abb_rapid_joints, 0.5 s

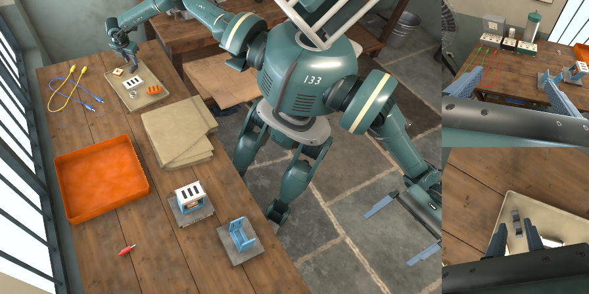R joints 68 105 -102 66 -85 71 125, 119 -753 62, -26 -9 -96, -30 96 -1, 31. L joints -13 47 62 132 -90 86 -13, 355 406 327, 81 -33 -48, -40 -92 -5, 110. Torso joints 440. Base. Camera 773 222 964, -48 -33 -82, -61 79 4
T_ROB_R: MoveAbsJ [68.0,104.9,-101.8,66.4,-84.9,70.5,124.9], vmax, fine, tool0;
T_ROB_R: g_MoveTo 30.5;
T_ROB_L: MoveAbsJ [-13.2,47.3,61.9,132.0,-89.8,86.3,-12.7], vmax, fine, tool0;
T_ROB_L: g_MoveTo 110.0;
Set_torso [439.9];
Set_base [0.0,0.0,0.0];

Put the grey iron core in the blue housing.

T_ROB_R: MoveAbsJ [67.0,101.7,-106.8,63.5,-80.8,66.0,123.9], vmax, fine, tool0;
Set_base [-0.2,0.0,0.0];
